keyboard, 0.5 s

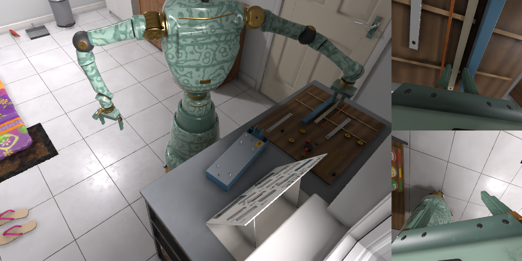R -441 1116 1060, 0 100 0, -94 0 34, 110. L 794 941 1100, 0 100 0, -66 0 75, 27. Base. Camera 1798, 2 73 68, 100 -3 0

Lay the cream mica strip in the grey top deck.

L> f12
